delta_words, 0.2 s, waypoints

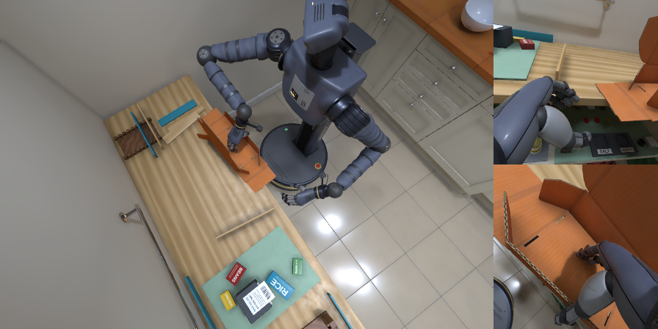R -86 1165 510, 13 98 16, -61 21 -77, 96, tips 15 -10 123, 21 106 124, 4 109 125, -13 106 122, -28 104 102. L 150 1173 245, -64 63 44, 69 21 69, 55, tips 15 -12 125, 21 -82 126, 4 -83 125, -12 -86 121, -28 -87 110. Base. Camera 1995, -5 95 31, 100 5 0

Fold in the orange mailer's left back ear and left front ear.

R right 1 down 9 away 4 tipaway 2 tipright 1 close 9t501504501m499489503r500500500l500500500 L left 1 tipaway 0 open 4t500503500i500498500m500498500r500500500l500500500 B500500500
